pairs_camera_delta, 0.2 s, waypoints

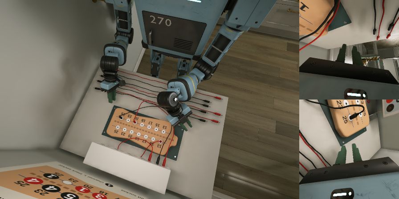R -209 0 806, -9 84 54, -40 47 -79, 19. L 192 138 731, 55 67 50, 78 -63 -1, 19. Base. Camera 836, -5 -33 -94

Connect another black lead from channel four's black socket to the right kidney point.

R: position x=-26 y=-17 z=+22 rotation rx=+8.1 ry=-12.9 rz=+6.2 | L: position x=+52 y=-19 z=+32 rotation rx=-6.6 ry=-7.2 rz=-12.5 | base forward=+0 left=+0 turn_left=+0.0
